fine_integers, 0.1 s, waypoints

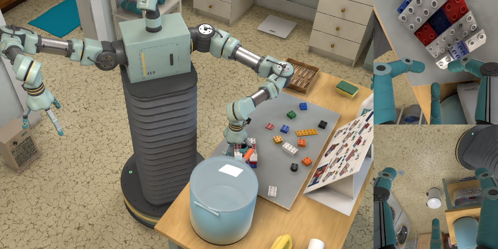R 321 -478 339, 0 0 -100, 0 100 0, 142, tips 0 -82 147, 71 41 147, -71 41 147. L 451 221 76, 1 0 -100, 45 89 1, 44, tips 0 31 132, 25 -15 132, -26 -16 132. Base. Camera 1474 -262 1426, -66 18 -73, 28 96 -1
32068,-47770,33916,-16,-31399,-58,14210,0,-8183,14668,7073,4073,14675,-7075,4073,14674,45140,22067,7562,7299,30437,66,4414,0,3092,13241,2499,-1457,13240,-2597,-1572,13242,0,0,0

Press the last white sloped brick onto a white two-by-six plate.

32075,-47715,33948,-17,-31410,-47,14210,0,-8180,14669,7073,4070,14675,-7073,4070,14675,44855,21234,7439,5058,31020,-18,4492,0,3106,13212,2552,-1470,13215,-2615,-1572,13205,1,29,6
